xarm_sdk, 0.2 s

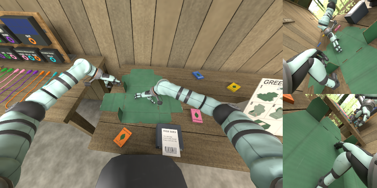R 514 -24 -2, 1 2 -100, 29 96 2, 81, tips 13 -31 89, 18 110 90, 3 110 91. L 567 177 91, 3 -17 -99, -10 98 -17, 29, tips 13 -11 91, 13 -68 91, 5 -37 62. Base. Head 0 44. Camera 150 1 558, 61 0 -79, 0 -100 0
right.set_servo_cartesian([513.8, -23.8, -1.8, 178.7, 0.4, 163.1])
right.set_gripper_position(850)
right.move_thumb(13.4, -31.2, 89.0)
right.move_index(18.2, 110.1, 89.8)
right.move_middle(3.3, 110.0, 91.2)
left.set_servo_cartesian([567.2, 176.8, 91.3, -170.1, 0.5, -174.0])
left.set_gripper_position(301)
left.move_thumb(12.9, -11.0, 90.8)
left.move_index(13.0, -67.5, 91.3)
left.move_middle(5.4, -36.7, 62.4)
base.move(0.0, 0.0, 0.0)
head.move(0.0, 43.9)

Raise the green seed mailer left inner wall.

right.set_servo_cartesian([513.1, -25.8, -12.8, 181.0, -0.1, 163.2])
right.move_thumb(13.0, -30.1, 89.6)
right.move_index(18.1, 109.3, 89.4)
right.move_middle(3.5, 98.5, 97.6)
left.set_servo_cartesian([542.8, 222.8, 78.4, -170.1, 0.2, -175.4])
left.move_thumb(12.7, -10.7, 90.9)
left.move_index(12.7, -67.6, 91.3)
left.move_middle(5.4, -36.7, 62.5)
base.move(0.1, 0.0, 0.0)
